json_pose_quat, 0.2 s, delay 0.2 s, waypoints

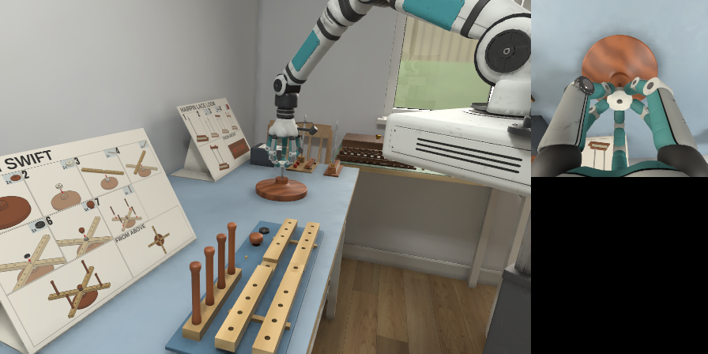R 700 0 110, 0 0 -100, 40 92 0, 34, tips 0 -25 146, 24 -7 146, 15 20 146, -15 20 146, -23 -8 146. Camera -209 736 428, 77 -56 -31, -58 -81 4
{"arm": {"position": [0.700, 0.000, 0.110], "rotation": [0.000, -0.205, -0.979, 0.000], "gripper": 0.034, "thumb": [0.000, -0.025, 0.146], "index": [0.024, -0.007, 0.146], "middle": [0.015, 0.020, 0.146], "ring": [-0.015, 0.020, 0.146], "little": [-0.023, -0.008, 0.146]}}

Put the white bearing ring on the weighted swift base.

{"arm": {"position": [0.700, -0.001, 0.101], "rotation": [-0.001, -0.210, -0.978, -0.002], "gripper": 0.020, "thumb": [0.000, -0.013, 0.141], "index": [0.010, -0.002, 0.139], "middle": [0.003, 0.006, 0.137], "ring": [-0.003, 0.007, 0.137], "little": [-0.008, -0.003, 0.138]}}
